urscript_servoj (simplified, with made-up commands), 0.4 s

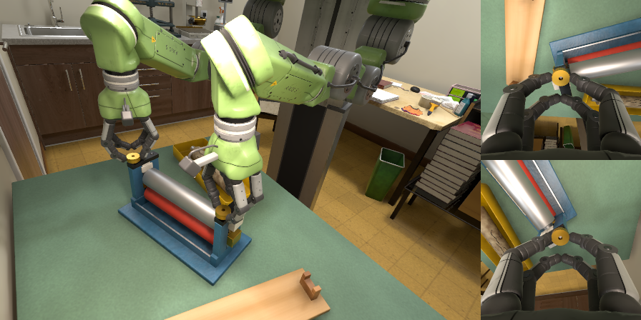R joints -7 59 15 42 103 163 142, 678 -139 1019, -4 -6 -100, 86 -50 0, 24, tips 18 -20 147, 18 20 147, -18 7 142, -18 -6 142. L joints -7 54 40 14 123 144 -155, 667 131 1018, -7 2 -100, -25 -97 0, 23, tips 19 19 146, 18 -20 147, -18 -6 142, -18 6 142. Torso joints 687. Base. Camera 955 312 1336, -72 -43 -54, -57 81 11
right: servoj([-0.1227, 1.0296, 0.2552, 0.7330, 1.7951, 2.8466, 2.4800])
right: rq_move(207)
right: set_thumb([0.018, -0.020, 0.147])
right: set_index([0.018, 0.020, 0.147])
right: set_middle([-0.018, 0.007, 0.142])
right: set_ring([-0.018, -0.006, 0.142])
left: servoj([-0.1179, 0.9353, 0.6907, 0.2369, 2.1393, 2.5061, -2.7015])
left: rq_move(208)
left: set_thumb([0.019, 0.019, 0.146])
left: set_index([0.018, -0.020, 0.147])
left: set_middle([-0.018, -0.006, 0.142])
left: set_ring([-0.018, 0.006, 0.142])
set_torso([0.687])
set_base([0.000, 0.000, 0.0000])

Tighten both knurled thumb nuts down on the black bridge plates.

right: servoj([-0.1238, 1.0103, 0.3059, 0.6927, 1.9674, 2.6406, 1.7782])
right: rq_move(188)
right: set_thumb([0.018, -0.026, 0.146])
right: set_index([0.018, 0.026, 0.146])
right: set_middle([-0.018, 0.016, 0.143])
right: set_ring([-0.018, -0.015, 0.143])
left: servoj([-0.1169, 0.9299, 0.5717, 0.4359, 2.1088, 2.6254, -1.8776])
left: rq_move(190)
left: set_thumb([0.019, 0.025, 0.146])
left: set_index([0.018, -0.025, 0.147])
left: set_middle([-0.018, -0.014, 0.143])
left: set_ring([-0.018, 0.014, 0.143])
set_base([0.000, 0.000, 0.0003])
